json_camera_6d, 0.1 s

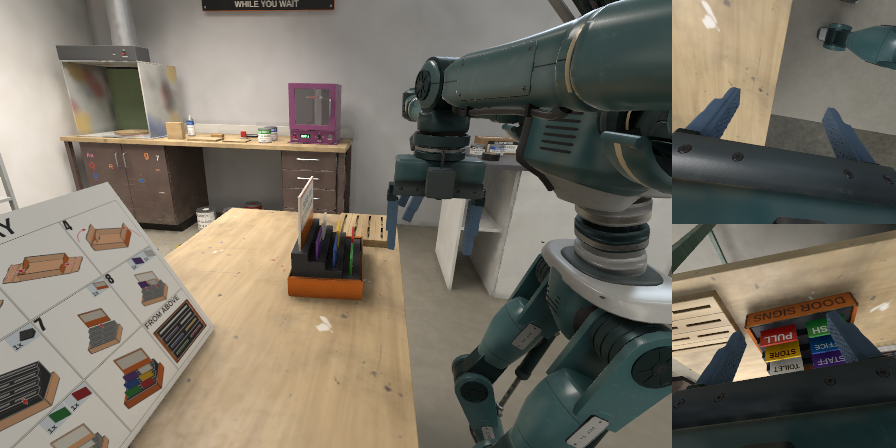R 159 -37 769, -35 86 36, -7 36 -93, 93. L 133 26 482, -1 94 35, 99 7 -14, 94. Base. Camera 399, 2 -93 -36
{"right": {"position": [0.159, -0.037, 0.769], "rotation": [0.933, 0.354, 0.065, -0.070, 0.357, -0.932], "gripper": 0.093}, "left": {"position": [0.133, 0.026, 0.482], "rotation": [0.154, -0.346, 0.926, 0.988, 0.065, -0.140], "gripper": 0.094}, "base": [0.000, 0.000, 0.000]}

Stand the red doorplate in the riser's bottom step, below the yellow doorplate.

{"done": true}
